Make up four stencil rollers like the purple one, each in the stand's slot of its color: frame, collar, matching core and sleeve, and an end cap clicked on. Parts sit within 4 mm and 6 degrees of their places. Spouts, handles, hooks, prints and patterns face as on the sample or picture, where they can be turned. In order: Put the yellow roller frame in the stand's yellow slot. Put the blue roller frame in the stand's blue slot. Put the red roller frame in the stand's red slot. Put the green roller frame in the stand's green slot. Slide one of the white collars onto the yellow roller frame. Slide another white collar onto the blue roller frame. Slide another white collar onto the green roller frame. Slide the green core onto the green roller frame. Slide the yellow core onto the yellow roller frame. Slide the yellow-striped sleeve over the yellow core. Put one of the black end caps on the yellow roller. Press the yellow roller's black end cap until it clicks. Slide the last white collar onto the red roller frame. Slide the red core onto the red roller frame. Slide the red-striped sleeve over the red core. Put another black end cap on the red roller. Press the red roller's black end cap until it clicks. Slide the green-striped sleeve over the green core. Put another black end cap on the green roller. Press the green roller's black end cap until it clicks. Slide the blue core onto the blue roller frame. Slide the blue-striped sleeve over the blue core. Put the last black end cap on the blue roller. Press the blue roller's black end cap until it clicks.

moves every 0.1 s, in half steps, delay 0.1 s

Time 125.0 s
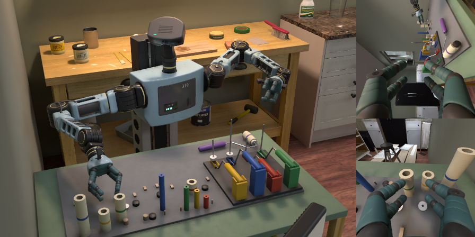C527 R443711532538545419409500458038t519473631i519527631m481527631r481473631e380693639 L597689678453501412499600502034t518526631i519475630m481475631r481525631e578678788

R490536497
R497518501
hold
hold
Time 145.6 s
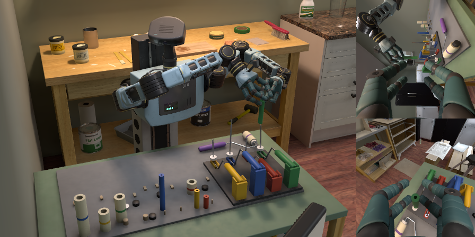C527 R581667617562559448435500424023t519480631i519520631m481514629r481485629e477654620 L597689678453501412499600501034t518526631i519475630m481475631r481525631e578678788

hold
R496498500
R494498499
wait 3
R497500501
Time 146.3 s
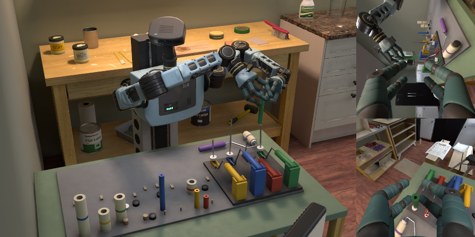C527 R580667617562559447435500424023t519480631i519520631m481514629r481485629e477654619 L597689678453501412499600501034t518526631i519475630m481475631r481525631e578678788

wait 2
R500502500
R503506499
R504508500
R503510499
R500510500
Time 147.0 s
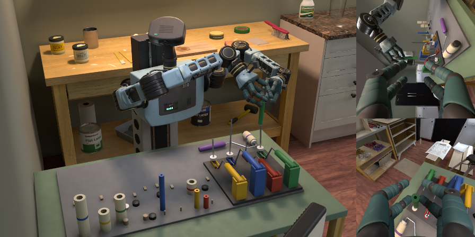C527 R581668617562559448435500424023t519480631i519520631m481514629r481485629e477654619 L597689678453501412499600501034t518526631i519475630m481475631r481525631e578678788

R497510501500500500500
R497508501
hold
hold
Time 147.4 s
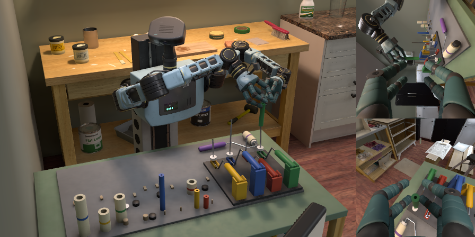C527 R581670617562559447435500424023t519480631i519520631m481514629r481485629e478655619 L597689678453501412499600501034t518526631i519475630m481475631r481525631e578678788

hold
hold
R497510501
R497522501
R499540502
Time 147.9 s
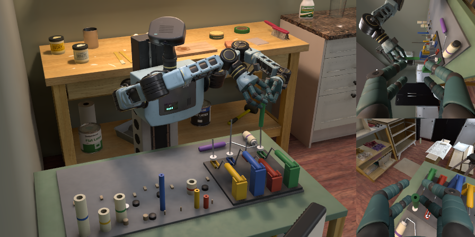C527 R582670617562559447435500424023t519480631i519520631m481514629r481485629e478655619 L597689678453501412499600501034t518526631i519475630m481475631r481525631e578678788

R501552503
R501560503
R501562503
R501564503
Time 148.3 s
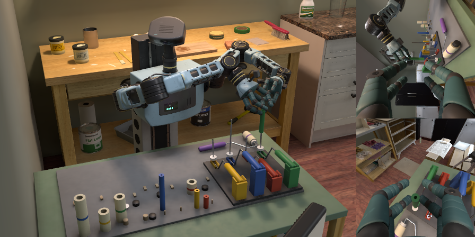C527 R582678617562559447435500424023t519480631i519520631m481514629r481485629e478658617 L597689678453501412499600501034t518526631i519475630m481475631r481525631e578678788

R501564503
R502558501
R502552501
R499540502
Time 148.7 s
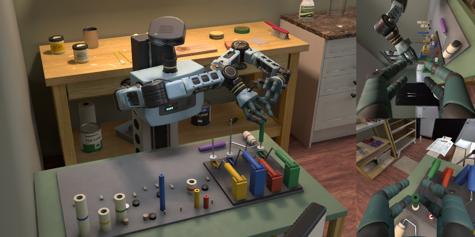C527 R583689617562559447435500424023t519480631i519520631m481514629r481485629e479662616 L597689678453501412499600501034t518526631i519475630m481475631r481525631e578678788

R499530502
hold
R497506501
hold
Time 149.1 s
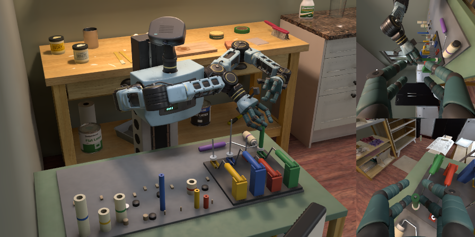C527 R583695617562559447435500424023t519480631i519520631m481514629r481485629e479664615 L597689678453501412499600501034t518526631i519475630m481475631r481525631e578678788

hold
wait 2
R497498501m500493497r500507497
R497496501m500499500r500501500
R497492501t500498500i500502500m500502500r500498500
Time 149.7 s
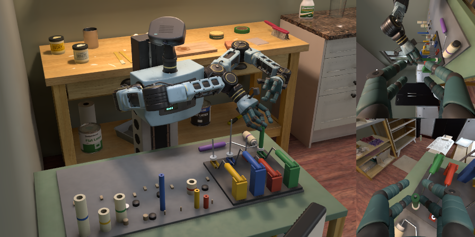C527 R583695617562559448435500424023t519480631i519520631m481514629r481485629e479664615 L597689678453501412499600501034t518526631i519475630m481475631r481525631e578678788

R497484501t500496500i500503500m500503500r500497500
R497470501i500503500
R494456499
R483440483500502500500m500504501r500497501
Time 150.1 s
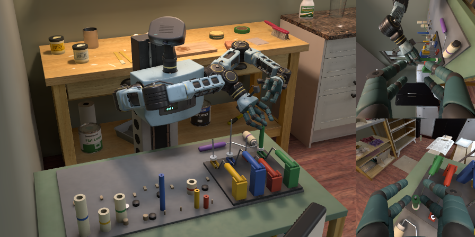C527 R583692617562559448435500424029t519477631i519522631m481517629r481482629e479663615 L597690678453501412499600501034t518526631i519475630m481475631r481525631e578678788

R464432462500504500500m500505501r500496501
R443444435500506500500m500505502r500496502
R423466414500508500500m500504501r500496501
R414488402500510500500
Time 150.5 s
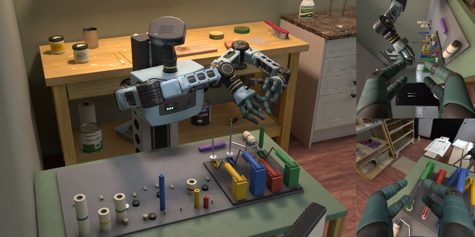C527 R577682611560559446434500425030t519476631i519523631m481521630r481479630e474660614 L597690678453501412499600501034t518526631i519475630m481475631r481525631e578678788

R410502397500510500500
R409510394500512500500
R408514396500512500500
R408516396500512500500e412520475
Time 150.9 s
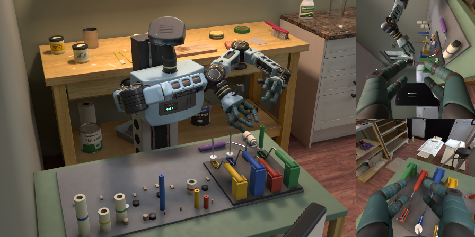C527 R563682593558559443429500429030t519476631i519523631m481523631r481477631e460662607 L597689678453501412499600501034t518526631i519475630m481475631r481525631e578678788

R410520397499510502500e414520481
R410520397499510502500
R410522397500510500500
R410526397500510500500
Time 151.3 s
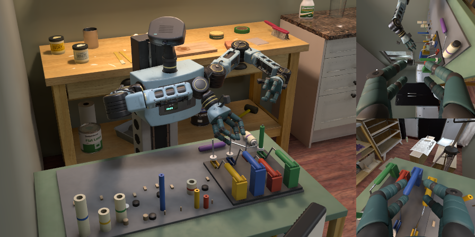C527 R548686576554559440426500433030t519476631i519523631m481523631r481477631e445666603 L597689678453501412499600501034t518526631i519475630m481475631r481525631e578678788

R410528397500512500500
R411530400500512500500
R411530400500510500500
R413532401500510500500
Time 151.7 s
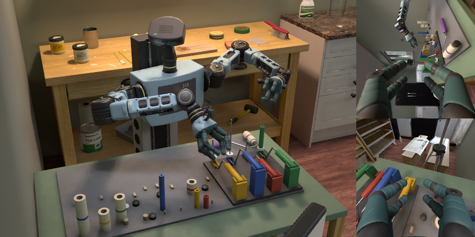C527 R534690559550559437422500438030t519476631i519523631m481523631r481477631e433671602 L597689678453501412499600501034t518526631i519475630m481475631r481525631e578678788

R417532406500510500500
R425540415499510502500e458520508
R436546429499508502500
R455548450
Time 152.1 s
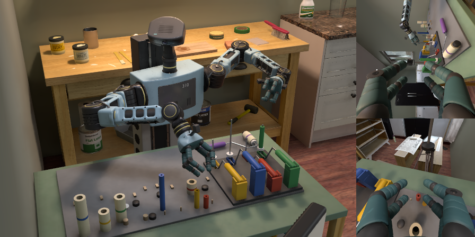C527 R521697543547559434419500442030t519476631i519523631m481523631r481477631e424676602 L597689678453501412499600502034t518526631i519475630m481475631r481525631e578678788

R473544472
R487530487
hold
hold
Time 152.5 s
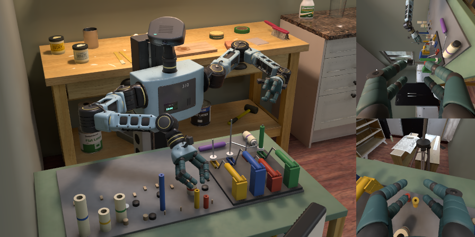C527 R517703538546559434418500443030t519476631i519523631m481523631r481477631e421679603 L597689678453501412499600502034t518526631i519475630m481475631r481525631e578678788

hold
R499500502
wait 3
R501498503
hold
hold
